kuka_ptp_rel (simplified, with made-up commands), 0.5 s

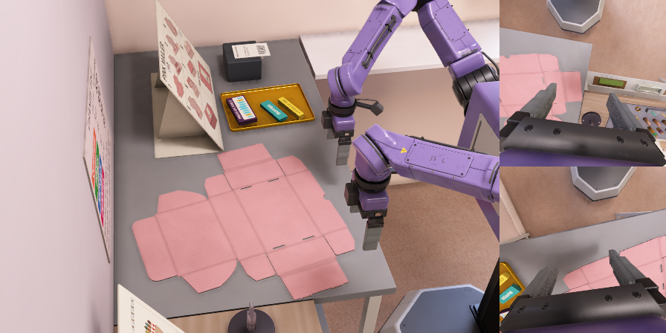R joints 152 46 31 122 -36 -80 70, 422 -228 94, 0 0 -100, 0 100 0, 94. L joints 152 28 44 102 -13 -92 73, 463 143 204, 0 0 -100, 0 100 0, 94. Torso joints 625. Camera 805 991 1186, -9 -73 -68, -99 13 0

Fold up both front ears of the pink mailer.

R: PTP_REL {A1 -5.07, A2 0.70, A3 0.31, A4 -9.22, A5 -0.21, A6 -2.27, A7 -10.72}
R: GRIP(82.0)
L: PTP_REL {A1 -2.79, A2 -4.40, A3 -0.73, A4 2.09, A5 -3.19, A6 8.64, A7 3.82}
L: GRIP(82.0)
